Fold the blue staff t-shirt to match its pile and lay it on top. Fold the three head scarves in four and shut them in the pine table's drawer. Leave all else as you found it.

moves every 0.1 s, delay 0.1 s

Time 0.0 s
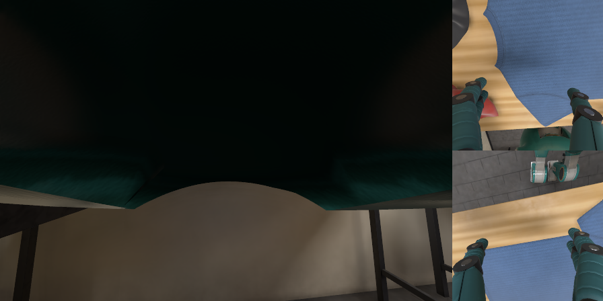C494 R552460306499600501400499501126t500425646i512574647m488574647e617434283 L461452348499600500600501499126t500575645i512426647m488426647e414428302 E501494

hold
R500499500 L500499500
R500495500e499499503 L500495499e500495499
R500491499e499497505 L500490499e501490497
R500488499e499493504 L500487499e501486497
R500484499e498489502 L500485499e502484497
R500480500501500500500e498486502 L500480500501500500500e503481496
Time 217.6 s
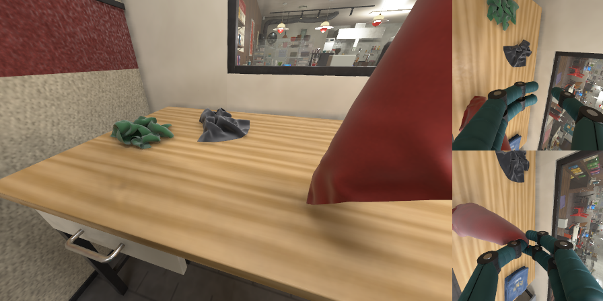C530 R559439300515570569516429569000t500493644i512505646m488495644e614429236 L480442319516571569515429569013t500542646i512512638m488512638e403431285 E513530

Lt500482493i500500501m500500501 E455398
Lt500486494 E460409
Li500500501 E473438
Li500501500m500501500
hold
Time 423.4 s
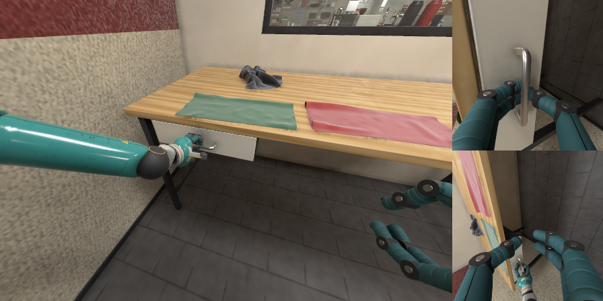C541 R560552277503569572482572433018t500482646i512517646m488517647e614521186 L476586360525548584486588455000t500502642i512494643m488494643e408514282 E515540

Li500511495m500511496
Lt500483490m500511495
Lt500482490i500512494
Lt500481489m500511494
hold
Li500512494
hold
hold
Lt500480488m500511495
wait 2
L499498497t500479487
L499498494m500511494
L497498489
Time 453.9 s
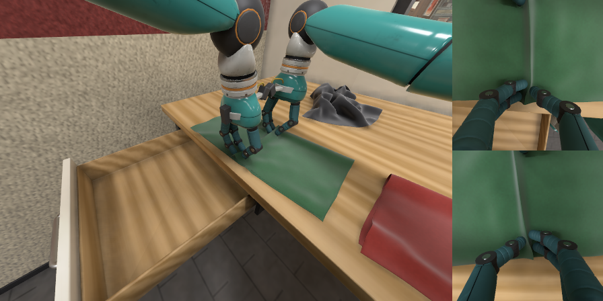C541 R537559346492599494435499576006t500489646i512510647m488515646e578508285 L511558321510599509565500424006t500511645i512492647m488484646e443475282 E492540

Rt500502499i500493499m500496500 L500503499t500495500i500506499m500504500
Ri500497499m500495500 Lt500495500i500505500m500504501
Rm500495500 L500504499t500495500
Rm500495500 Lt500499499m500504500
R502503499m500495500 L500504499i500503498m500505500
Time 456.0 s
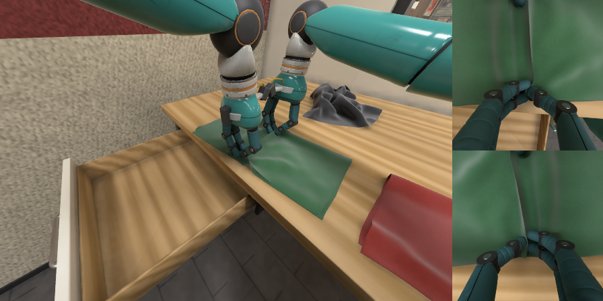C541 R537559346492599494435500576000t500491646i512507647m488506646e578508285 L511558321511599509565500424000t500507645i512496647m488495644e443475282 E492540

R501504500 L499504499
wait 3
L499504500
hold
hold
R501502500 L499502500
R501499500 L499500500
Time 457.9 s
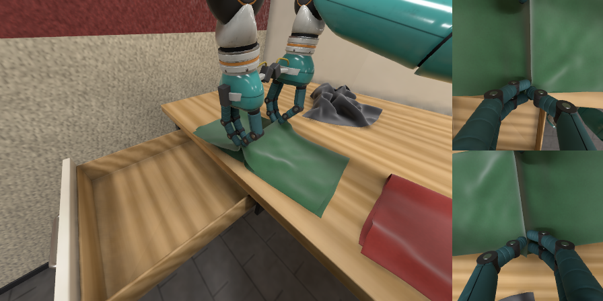C541 R538549346492599493435500576000t500491646i512507647m488506646e579505286 L511549320512599510565500424000t500506645i512496647m488495644e440470282 E492540

R501493500 L500493499
R500496500e503494502 L500496499
hold
R501500501
hold
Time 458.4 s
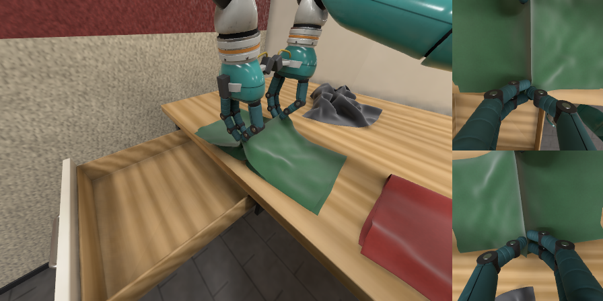C541 R538546346492599493435500576000t500491646i512507647m488506646e580503287 L511546320512599510565500424000t500506645i512496647m488495644e439468282 E492540

hold
R500500500
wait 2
R500503500 L500502500
R500506500 L500505500
R500508500 L499508500
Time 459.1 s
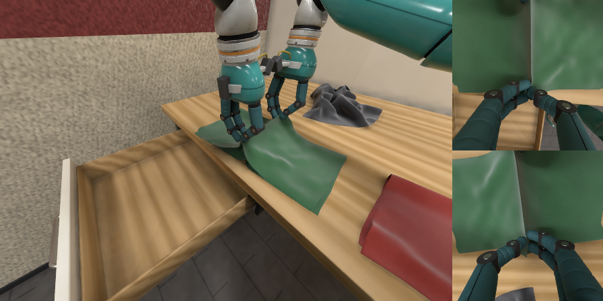C541 R538547346492599493435500576000t500491646i512507647m488506646e580504287 L511547320512599510565500424000t500506645i512496647m488495644e440469282 E492540

R500510500 L500510500
R499511500 L500511500
R499511500 L500510500
R500510500 L500510500
R500510499 L500510500e502503500
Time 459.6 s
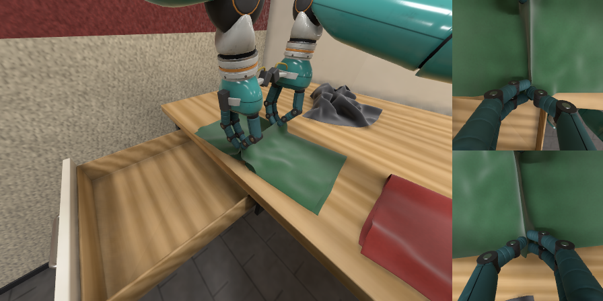C541 R537552346492599493435500576000t500491646i512507647m488506646e580505286 L511552320512599510565500424000t500506645i512496647m488495644e440472282 E492540

R499509500 L500508500
R499506500 L500506500
hold
R500501500
hold
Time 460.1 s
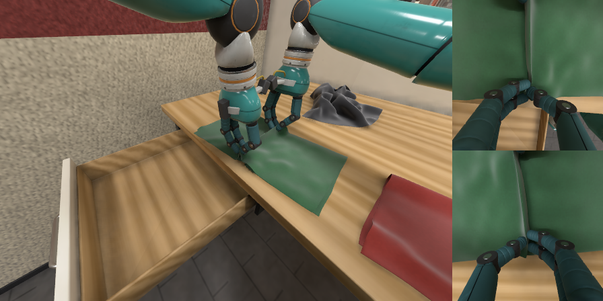C541 R537555346492599493435500576000t500491646i512507647m488506646e579506286 L511555320512599510565500424000t500506645i512496647m488495644e441473282 E492540

hold
L500500500500499500500
Rt500515492i500488494m500490495 Lt500487492i500513493m500505497
Rt500504496i500498497m500499498 Lt500498497i500502497m500497500
Rt500491499i500511499m500511500 Lt500512500i500487499m500486502
Rt500485500i500516500m500516501 Lt500517501i500481500m500482503
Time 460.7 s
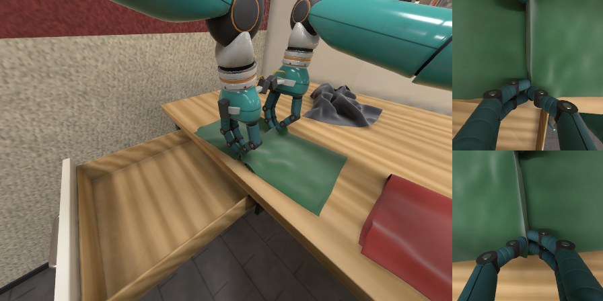C541 R537555346492599493435500576000t500491645i512507646m488508646e579506286 L511555320512599510566500424000t500507644i512496646m488494644e441473282 E492540

Rt500484501i500517501m500516501 Lt500518502i500480500m500485502
Rt500491501i500509501m500509501 Lt500509501i500489501
Li500496500
Lm500499500
hold
Rt500501500
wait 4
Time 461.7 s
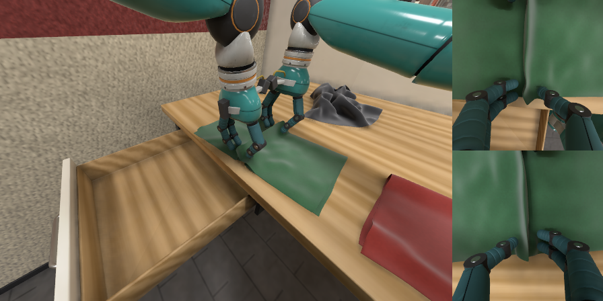C541 R537555346492599493435500576030t500476645i512523647m488523647e579506286 L511555320512599510566500424030t500524646i512477646m488477646e441473282 E492540

R500496500t500495500i500505500m500505500 L500496500t500507500i500492500m500492500
R501490500 L499491499t500513500i500487500m500487500
R502482500 L499483499501501499500
R502478500 L499478500
R502477500e506488505 L498477501501501500500
R502479499e510486505 L499479501501503500500
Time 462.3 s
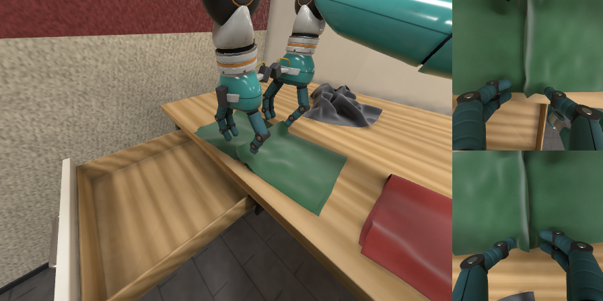C541 R538547346492599493435500576040t500471645i512528647m488528647e581503287 L510547320512599511565500424055t500537646i512465646m488465647e438468282 E492540

R502485496e511489502 L499486503501508502500
R502493493500500500500e510495499 L498493505502514505500
R502496491e511499497 L497497508502516506500
R503498488501500499500e513500496 L496498511502516506500
R503499485e516498495 L495498513502516505500
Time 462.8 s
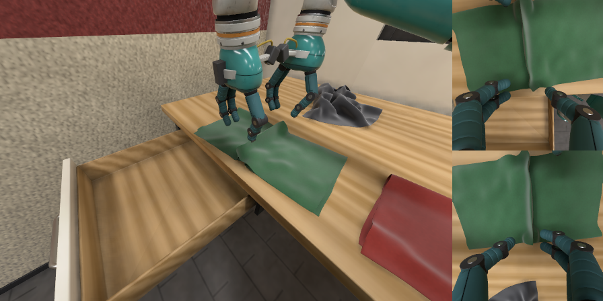C541 R539541344492600494435499576040t500471645i512528647m488528647e586500288 L509541322509599512550506413056t500537646i512464646m488464646e440465282 E492540

R504498484500500499500e517495496 L494497515503516505500
R503498483500500499500e518494496 L494499515503515506500
R503499483e518493496 L494499515502515506500
R503499483500500499500e517492495 L495498515502516505500
R502500483500500499500e515492495 L495499514503516505500
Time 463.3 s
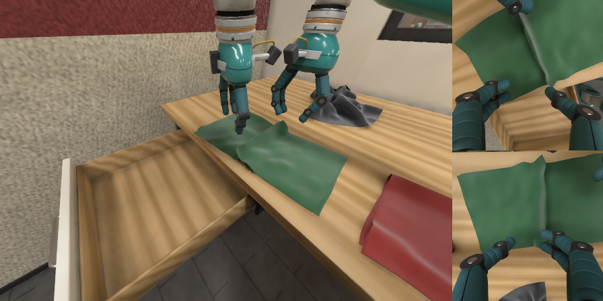C541 R541540335494600496435499576040t500471645i512528647m488528647e596497285 L506540330502599514521514403056t500537646i512464646m488464646e444464283 E492540

R501500484e513495495 L495501511503516506500
R502500485500500499500e512495496 L496501510502515506500
R501502486e511495496 L497501509501515506500
R500502486501500500500e509496496 L498502509500516506500
R500503486e508499495 L497503509500516506500
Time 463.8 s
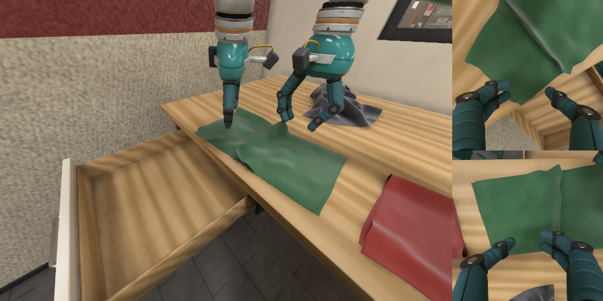C541 R542540326496600497435500576040t500471645i512528647m488528647e603494283 L503540337497598518489518402056t500537646i512464646m488464646e448464282 E492540

R500505486500500499500 L497505507500515506500
R500505486 L497505507501515507500
R499506486500500499500 L497506508501516507500
R498507486501500499500 L498507508501516506500
R498507485 L498508507500515506500
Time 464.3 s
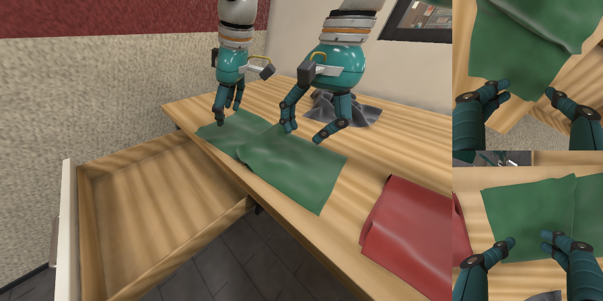C541 R542543318498600498435500576040t500471645i512528647m488528647e606495280 L502543342490597521458515411056t500537646i512464646m488464646e453467282 E492540

R498508485 L498508506500515506500
R498509486500500499500 L497509506501515506500
R497510486 L498510505501516506500
R497510486 L498510505500515506500
R498507489501500500500 L499508504501511505500
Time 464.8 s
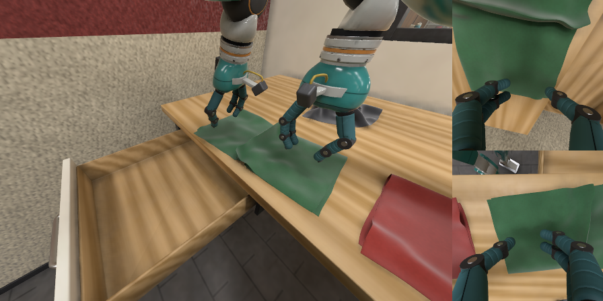C541 R540548310499600499435500576040t500471645i512528647m488528647e608498278 L500548345486596525432509427056t500537646i512464646m488464646e457470281 E492540

R499505493 L500505502501507503500
R499503496 L500502501500504501500
hold
hold
hold
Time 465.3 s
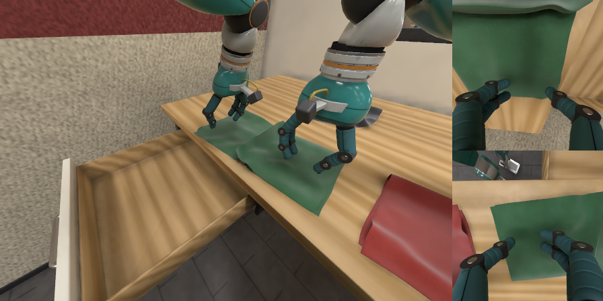C541 R540550307499600500435499576040t500471645i512528647m488528647e608500276 L500550347484595527423505437056t500537646i512464646m488464646e458472281 E492540

R500502500 L500503500
R500505501 L499505500
R500509501500500499500 L499508500
R500510501 L500510500e505503499
R500511500 L500511500500499501500
R500511501 L501510500
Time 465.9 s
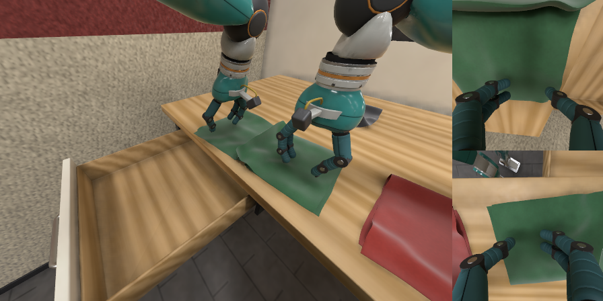C541 R540554307500600500435500576040t500471645i512528647m488528647e608501276 L500554346484595527423505437056t500537646i512464646m488464646e459474281 E492540

R500509501 L500509499
R499506500 L499506500
R499503500 L500503500
hold
hold
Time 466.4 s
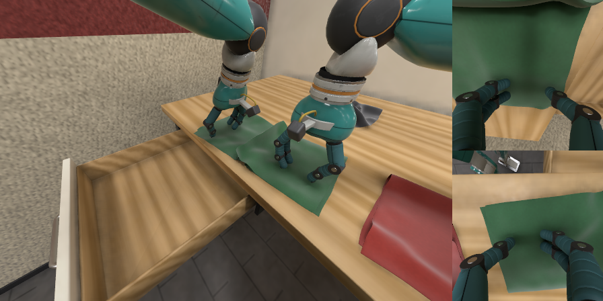C541 R539558307500600500435500576040t500471645i512528647m488528647e607503275 L500557347483595527423505436056t500537646i512464646m488464646e461476280 E492540

L500500500
hold
R500501500 L500501500
R500502500 L500502500
R500502500 L500502501
R500502500 L499502501
R500502500
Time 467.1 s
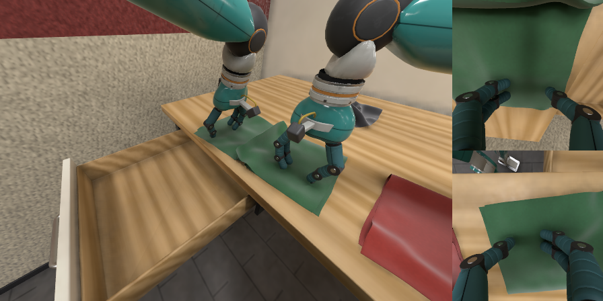C541 R539558307500600500435500576040t500471645i512528647m488528647e607503275 L500558347483595527423505436056t500537646i512464646m488464646e462477280 E492540

hold
hold
hold
R501501500 L499501501i500499501
R502501498 L497501503
R504502496 L496501504
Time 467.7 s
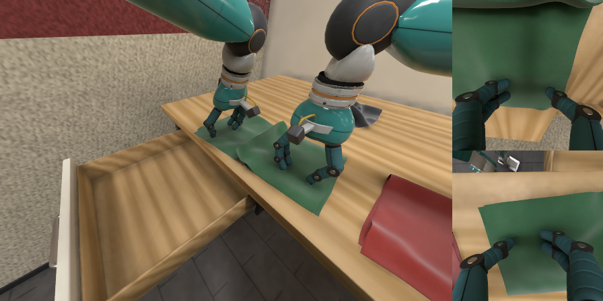C541 R540559307500600500435500576040t500471645i512528647m488528647e607503275 L500558347483595527423505436056t500537646i512464646m488464646e462477280 E492540

R505502496 L495501504t500499500
R505502496 L495500505
R505502495499500499500i500499500m500499500 L495500505
R505502495 L496500504
R505502495 L496500504
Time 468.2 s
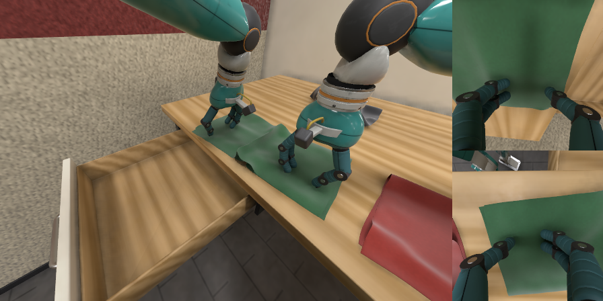C541 R542559305500600500435500576040t500471645i512529647m488529647e609503273 L498558349484595527423505436056t500537646i512463647m488464646e461478280 E492540

R505502495 L496500504t500501500
R505502495i500498500 L497500504
R505502495m500498500 L496500505i500501500
R505502495 L496500504
R505502495 L496500504
